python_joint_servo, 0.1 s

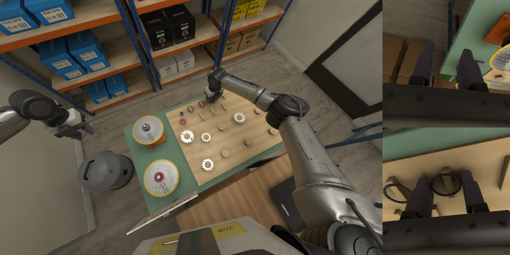R joints 66 27 -84 62 74 -76 22, 631 -222 22, 0 0 -100, 24 -97 0, 44. L joints 94 67 -103 105 98 -86 -122, 459 379 202, -16 -6 -98, 34 -94 0, 37. Torso joints 392. Base. Camera 215 -11 687, 35 -7 -93, -19 -98 0
right.servo_j([1.153, 0.478, -1.466, 1.079, 1.287, -1.318, 0.378])
right.gripper.move(0.044)
left.servo_j([1.642, 1.161, -1.803, 1.838, 1.706, -1.495, -2.133])
left.gripper.move(0.037)
torso.move(0.392)
base.move(0.000, 0.000, 0.000)

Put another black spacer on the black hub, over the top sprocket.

right.gripper.move(0.033)
